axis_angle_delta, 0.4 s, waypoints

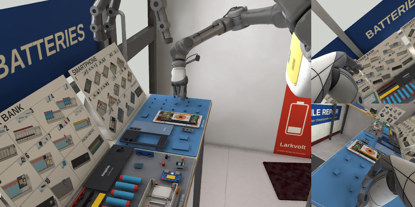R 523 -240 882, -17 0 -99, 0 100 0, 8, tips 17 33 122, 18 68 124, 7 47 75, -11 44 67. L 483 505 1346, 0 0 -100, -100 0 0, 104, tips 9 10 133, 25 -112 135, 6 -113 135, -11 -113 131. Base. Camera 299 1016 1464, 25 -87 -43, -96 -27 -1

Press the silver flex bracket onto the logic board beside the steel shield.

right position: 0.0 0.0 0.2; rotation: 0.36 0.92 0.18 0.1; gripper: 0.5; thumb: 0.0 0.3 -0.1; index: 0.0 -0.2 -0.1; middle: 0.0 0.0 0.1; ring: 0.0 0.0 0.1
left position: 0.0 0.0 0.0
base: 0.0 0.0 0.0
